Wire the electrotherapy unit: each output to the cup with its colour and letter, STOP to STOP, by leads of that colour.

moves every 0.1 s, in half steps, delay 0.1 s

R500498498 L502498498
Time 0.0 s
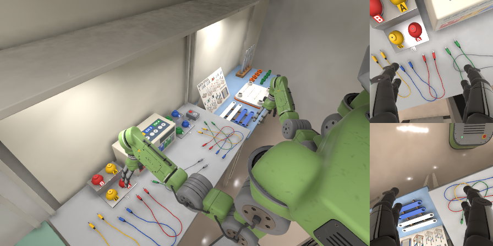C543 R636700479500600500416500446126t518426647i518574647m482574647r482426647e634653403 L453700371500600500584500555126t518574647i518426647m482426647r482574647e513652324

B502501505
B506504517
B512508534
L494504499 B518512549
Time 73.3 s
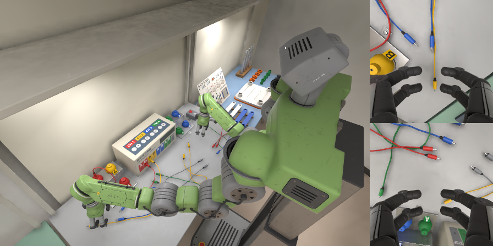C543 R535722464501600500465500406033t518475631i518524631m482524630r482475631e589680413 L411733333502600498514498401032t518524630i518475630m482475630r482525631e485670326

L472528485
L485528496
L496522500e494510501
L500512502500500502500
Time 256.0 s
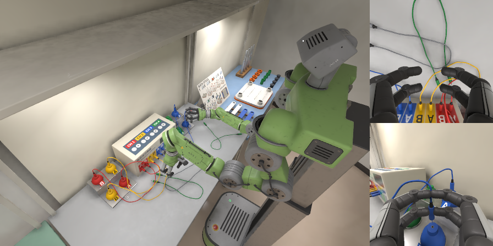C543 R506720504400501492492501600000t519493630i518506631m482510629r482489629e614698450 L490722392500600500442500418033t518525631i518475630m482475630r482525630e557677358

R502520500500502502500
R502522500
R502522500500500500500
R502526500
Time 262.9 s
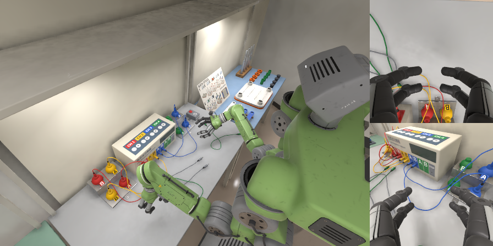C543 R530715463418557494493500600077t519454647i518547647m482547647r482454647e606690394 L471722347500600500443500418033t518525631i518475630m482475630r482525630e537677313

R499526526502500498500t500510491i500489488m500488488r500511488
R521540542505500487500t500512487i500487486m500487486r500513485
R550546551507500477500t500512488i500489488m500489488r500511488
R583538543510502467500i500489494m500490494r500510494
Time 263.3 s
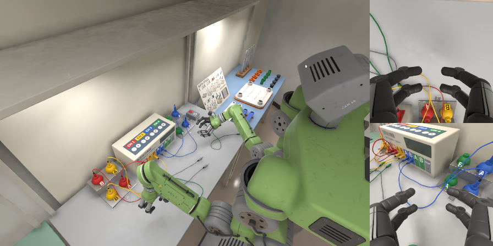C543 R533722470421562495492499600053t519465636i518534635m482533635r482467635e605690401 L470722347500600500443500418033t518525631i518475630m482475630r482525630e537677313

R610524531513502456500t500505496i500497497m500497497r500503498
R621512522512498448500t500502499i500497499m500496499r500504499
R625508516510494445500t500504500i500497500m500497500r500503500
R625508516507494443500t500496504i500494498m500495498r500505498
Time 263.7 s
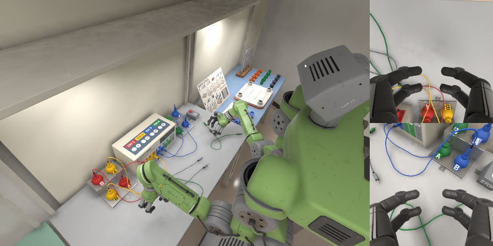C543 R557728477445584500490493599040t519472631i518528631m482527631r482473631e606687403 L471722347500600500443500418033t518525631i518475630m482475630r482525630e537677313

R623510516503494443500t500505499i500483493m500483493r500517493
R623512516502496447500t500503499i500499500m500499500r500501500
R621514516500500452500
R606524514497504460500
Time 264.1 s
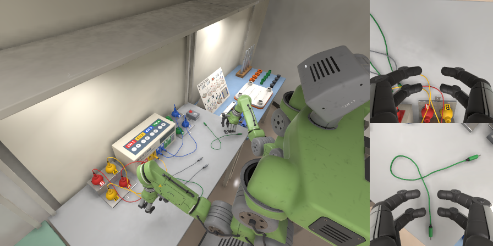C543 R584731481480598501484495599027t519475631i518518628m482518628r482482628e607685406 L471722348500600500443500418033t518525631i518475630m482475630r482525630e537677313

R586532512498504468500
R555534506500502480500
R524528501
R506520499
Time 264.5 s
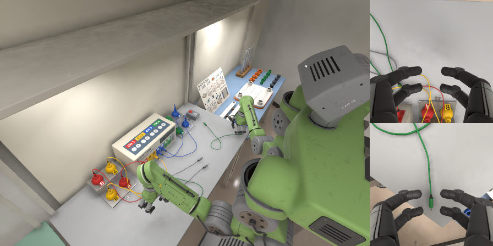C543 R600738483499600500486500599032t519476631i518524630m482524630r482476630e607687407 L471722348500600500443500418033t518525631i518475630m482475630r482525630e537677313

R502512498500500498500
hold
hold
hold
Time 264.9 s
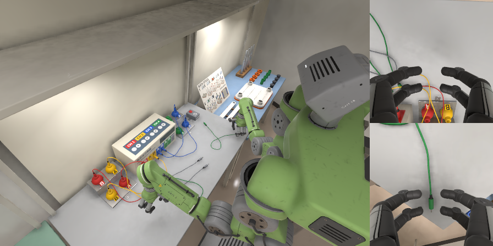C543 R600740483500600500486500599032t519476631i518524631m482524630r482476630e607688408 L471722347500600500443500418033t518525631i518475630m482475630r482525630e537677313

hold
R502520496t500502500i500497500m500497500r500503500
R502538496500502500500t500504500i500495500m500495500r500505500
R500538498e500522496 Le500498500
R500528498t500504500i500495500m500495500r500505500
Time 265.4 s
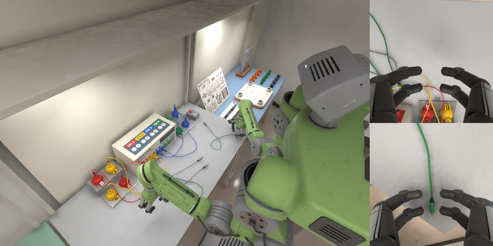C543 R601744483500600499486501599029t519477631i518522631m482522630r482478630e607690407 L471722347500600500443500418033t518525631i518475630m482475630r482525630e537677313

R502514498i500495500m500495500r500505500
Rt500503500i500495500m500495500r500505500
Rt500503500i500495500m500496500r500505500
Rt500503500i500496500m500496500r500505500
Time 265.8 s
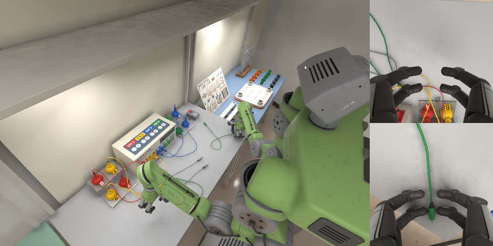C543 R600748483500600500487500599019t519481630i518516630m482516630r482484630e607692407 L471722347500600500443500418033t518525631i518475630m482475630r482525630e537677313

Rt500503501i500496501m500496501r500504501
Rt500503501i500496501m500496501r500504501
Rt500504501i500496501m500501501r500499501
Rt500504500i500495500m500501500r500499500
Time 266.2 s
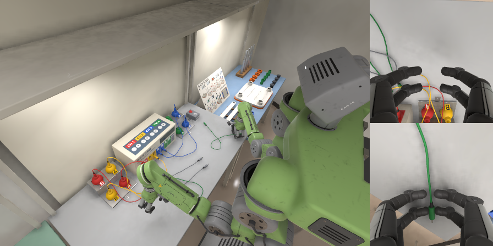C543 R600748483500600500487500599009t519486631i518511631m482513631r482488631e607692407 L471722347500600500443500418033t518525631i518475630m482475630r482525630e537677313

Rt500504500i500495500
Rt500504500i500495500
Rt500504500i500495500
R502504498500500500500t500504500i500495500
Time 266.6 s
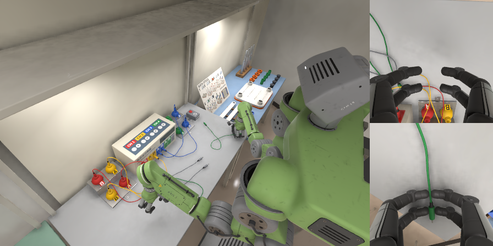C543 R600748483500600500487500599001t519490631i518507631m482513630r482487630e607692407 L471722347500600500443500418033t518525631i518475630m482475630r482525630e537677313

Rt500504500i500495500
Rt500503497i500494496m500494497r500506497
Rt500511492i500483487m500482489r500518489
Rt500518486i500474477m500473480r500527480
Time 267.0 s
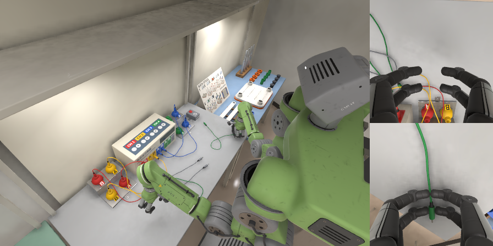C543 R600747483500600500487500599000t519491631i518506631m482513630r482487630e607692407 L471722347500600500443500418033t518525631i518475630m482475630r482525630e537677313

Rt500519485i500472475m500472478r500527478
R500498496t500517487i500475478m500473480r500527480
R500480496
R500456498m500474481
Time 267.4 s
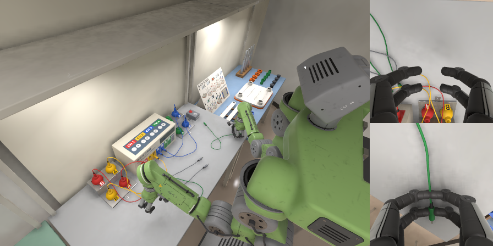C543 R600748483500600500487500599000t519494628i518503628m482510628r482490628e607691406 L471722348500600500443500418033t518525631i518475630m482475630r482525630e537677313

R496422496
R485396490
R459392479
R431406464
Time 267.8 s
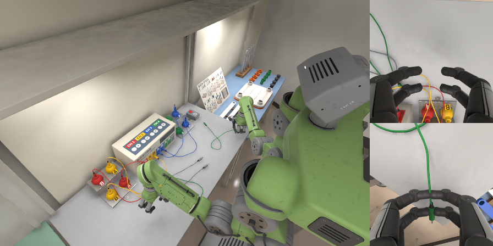C543 R599733482500600501487499599000t519494628i518503628m482510628r482490628e607686407 L471722348500600500443500418033t518525631i518475630m482475630r482525630e537677313

R406436451
R389466442498496502500e481476476
R390486440496474504500e484492480
R400494439495448509500e488500483
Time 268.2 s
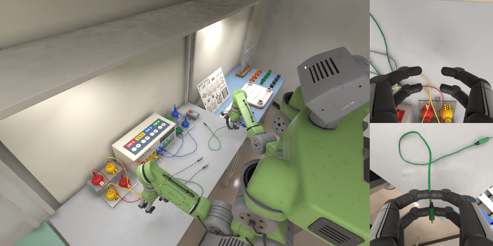C543 R580719473500600501485499599000t519494628i518503628m482510628r482490628e604678402 L471722347500600500443500418033t518525631i518475630m482475630r482525630e537677313

R404498439494430515500e490506487 Le500498500
R406498438494422517500
R408496438494418519500
R412498440494418519500
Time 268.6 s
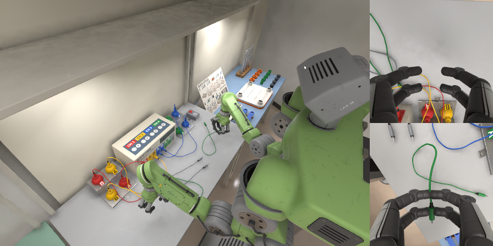C543 R557718458492600495437499577000t519494628i518503628m482510628r482490628e600678399 L471722348500600500443500418033t518525631i518475630m482475630r482525630e537677313

R415498443496418521500
R415498445497418523500
R418498449497420525500e479498508
R420500449497422527500
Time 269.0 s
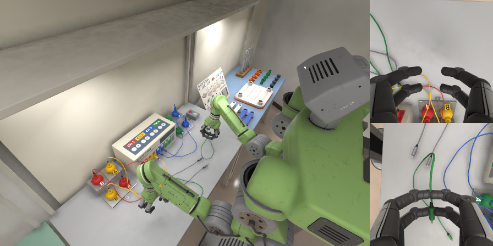C543 R540717448485598487407490535000t519494628i518503628m482510628r482490628e597679400 L471722347500600500443500418033t518525631i518475630m482475630r482525630e537677313

R418506451499422528500
R416516451499422530500
R416528453499424530500
R419540457499430530500
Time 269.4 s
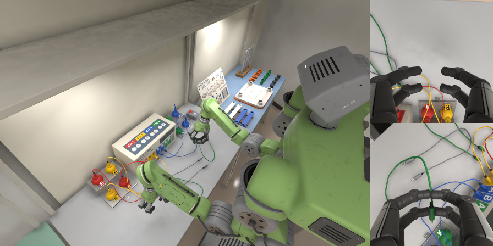C543 R522719437477594474406472479000t519494628i518503628m482510628r482490628e591681403 L471722347500600500443500418033t518525631i518475630m482475630r482525630e538676313

R430550466501442528500
R441554477501454526500
R448548488502464520500
R450540500502472518500
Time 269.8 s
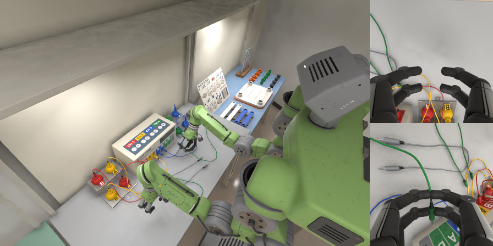C543 R506729430474589463431456442000t519494628i518503628m482510628r482490628e583687406 L470722347500600500443500418033t518525631i518475630m482475630r482525630e538676313

R445530512502480514500
R442522523501484512500
R453510526
R468502522502498504500
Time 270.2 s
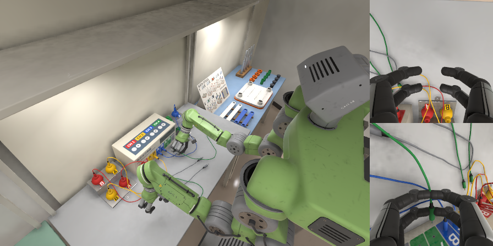C543 R493736432472586458448450431000t519494628i518503628m482510628r482490628e572686413 L471722347500600500443500418033t518525631i518475630m482475630r482525630e538676313

R482498514
R489498509
hold
hold
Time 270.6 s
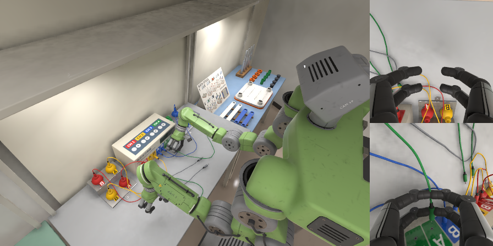C543 R489737435471587459449450430000t519494628i518503628m482510628r482490628e569685415 L471722347500600500443500418033t518525631i518475630m482475630r482525630e538676313

R500498500
hold
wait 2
R498496504
R495496509
